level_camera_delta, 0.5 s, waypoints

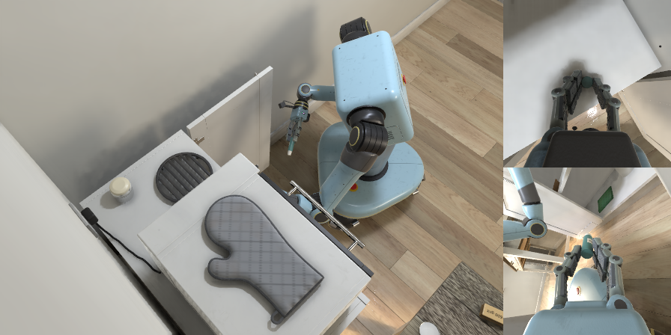R 157 1593 1054, -26 30 -92, -44 81 39, 20. L -181 1533 680, -57 82 -11, -19 0 98, 20. Camera 2005, -1 87 50, 100 1 0

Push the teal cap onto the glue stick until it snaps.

R500500500500500500480 L542480541527497485480
